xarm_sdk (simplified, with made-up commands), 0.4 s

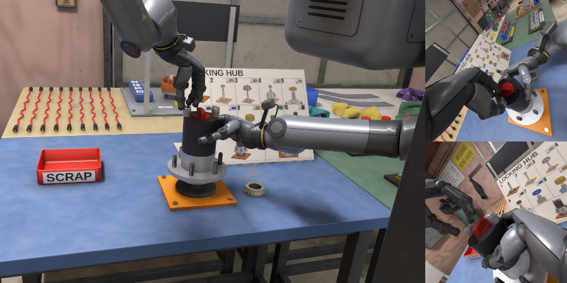R 478 18 164, 41 87 -26, 91 -43 0, 77, tips 17 1 124, 28 94 125, 6 95 124, -17 94 121. L 490 55 243, 1 0 -100, -36 93 0, 25, tips 17 -26 124, 25 -67 125, 6 -67 125, -13 -41 66. Base. Camera -294 539 505, 76 -55 -36, -56 -83 8
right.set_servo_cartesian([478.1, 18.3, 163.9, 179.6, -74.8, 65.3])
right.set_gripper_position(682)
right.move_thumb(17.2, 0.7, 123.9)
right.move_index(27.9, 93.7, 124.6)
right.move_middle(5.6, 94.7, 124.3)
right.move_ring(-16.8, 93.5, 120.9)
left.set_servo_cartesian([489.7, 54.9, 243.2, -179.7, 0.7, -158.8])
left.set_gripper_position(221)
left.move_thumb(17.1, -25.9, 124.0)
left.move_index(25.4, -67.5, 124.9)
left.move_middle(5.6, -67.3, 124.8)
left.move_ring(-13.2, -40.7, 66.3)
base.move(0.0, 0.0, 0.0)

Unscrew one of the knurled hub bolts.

right.set_servo_cartesian([478.4, 17.4, 164.1, 180.2, -75.0, 64.7])
right.set_gripper_position(550)
right.move_thumb(20.3, 43.5, 118.8)
right.move_index(25.9, 68.9, 123.8)
right.move_middle(5.6, 81.0, 123.5)
right.move_ring(-16.7, 86.8, 120.9)
left.set_servo_cartesian([490.3, 55.2, 242.8, -179.8, 0.2, -210.2])
left.set_gripper_position(224)
left.move_thumb(17.1, -25.7, 124.0)
left.move_index(25.0, -67.6, 124.9)
left.move_middle(5.6, -67.4, 124.8)
left.move_ring(-13.3, -40.7, 66.4)
